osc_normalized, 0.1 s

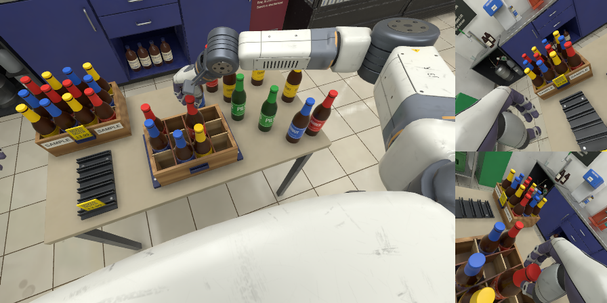R 560 -72 269, 0 2 -100, 79 62 1, 21, tips 15 28 124, 25 64 125, 7 64 125, -10 43 56, -22 42 51. L 501 399 313, 0 0 -100, -98 -18 0, 13, tips 15 -33 125, 24 -61 126, 7 -61 126, -10 -40 66, -21 -39 59. Base. Head -20 61. Camera 113 -23 744, 46 -17 -87, -35 -94 0

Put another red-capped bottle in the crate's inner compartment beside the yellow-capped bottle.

[-0.001, -0.004, -0.093, 0.000, 0.000, 0.000, 0.88, 0.000, 0.000, 0.000, 0.000, 0.000, 0.000, 0.000, 0.000, 0.000, 0.000, 0.000, 0.000, 0.000, 0.000, 0.000, 0.000, 0.000, 0.000, 0.000, 0.000, 0.000, 0.72, 0.000, 0.000, 0.000, 0.000, 0.000, 0.000, 0.000, 0.000, 0.000, 0.000, 0.000, 0.000, 0.000, 0.000, 0.000, 0.000, 0.000, 0.000, 0.000, 0.000]
